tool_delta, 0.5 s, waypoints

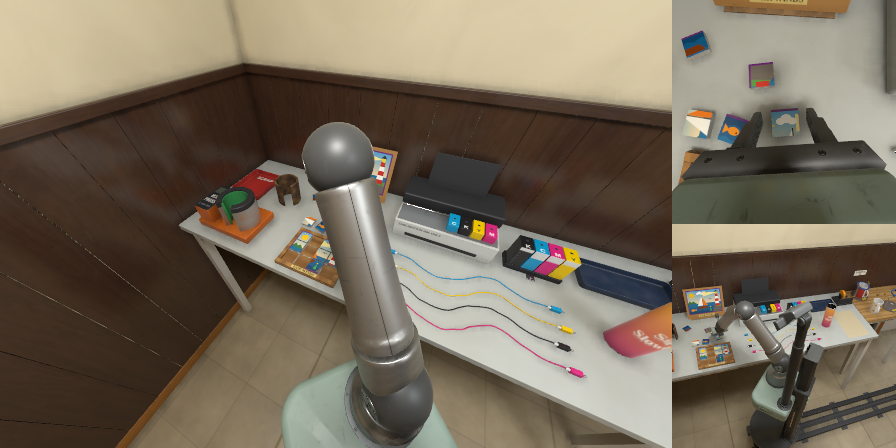R 37 624 634, 14 82 55, 97 0 -25, 63. Base. Head -21 45. Camera 678, 0 71 70, 100 0 0

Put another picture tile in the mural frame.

R482501525 B500500500
